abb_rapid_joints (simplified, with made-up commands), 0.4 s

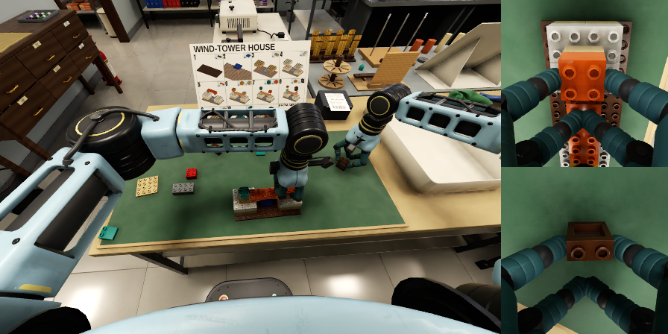R joints 99 64 -113 94 93 -75 -12, 489 -359 45, 0 0 -100, 77 64 1, 24, tips 19 -17 130, 19 24 131, -19 5 130, -19 -4 131. L joints 87 -3 -90 90 84 -90 95, 366 -115 92, 4 0 -100, -100 -3 -4, 24, tips 19 19 129, 19 -22 131, -19 -6 131, -19 3 131. Torso joints 641. Base. Head -4 54. Camera 126 -7 532, 58 -4 -81, -7 -100 0
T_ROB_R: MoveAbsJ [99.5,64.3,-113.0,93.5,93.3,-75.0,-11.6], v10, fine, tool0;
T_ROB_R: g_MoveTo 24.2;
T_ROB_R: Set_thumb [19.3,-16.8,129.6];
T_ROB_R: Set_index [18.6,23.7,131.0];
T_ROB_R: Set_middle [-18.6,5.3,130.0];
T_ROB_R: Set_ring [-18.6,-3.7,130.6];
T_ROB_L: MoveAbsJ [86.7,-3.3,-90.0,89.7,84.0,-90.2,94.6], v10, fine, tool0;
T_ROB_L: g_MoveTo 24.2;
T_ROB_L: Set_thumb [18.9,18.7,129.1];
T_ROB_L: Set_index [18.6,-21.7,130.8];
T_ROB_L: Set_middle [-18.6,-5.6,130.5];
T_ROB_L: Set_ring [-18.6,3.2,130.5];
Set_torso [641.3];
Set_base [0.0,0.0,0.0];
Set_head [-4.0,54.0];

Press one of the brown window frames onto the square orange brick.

T_ROB_R: MoveAbsJ [100.8,64.9,-112.2,94.5,93.7,-77.0,-11.8], v30, fine, tool0;
T_ROB_R: g_MoveTo 9.2;
T_ROB_R: Set_thumb [19.1,13.2,112.6];
T_ROB_R: Set_index [18.6,-24.0,99.2];
T_ROB_R: Set_middle [-18.6,-33.7,94.0];
T_ROB_R: Set_ring [-18.6,37.6,91.0];
T_ROB_L: MoveAbsJ [87.2,-3.4,-89.3,89.8,84.5,-90.9,94.5], v10, fine, tool0;
T_ROB_L: g_MoveTo 25.5;
T_ROB_L: Set_thumb [18.9,20.8,129.2];
T_ROB_L: Set_index [18.6,-23.9,130.9];
T_ROB_L: Set_middle [-18.6,-7.8,130.6];
T_ROB_L: Set_ring [-18.6,5.5,130.7];
Set_base [0.0,0.1,0.0];
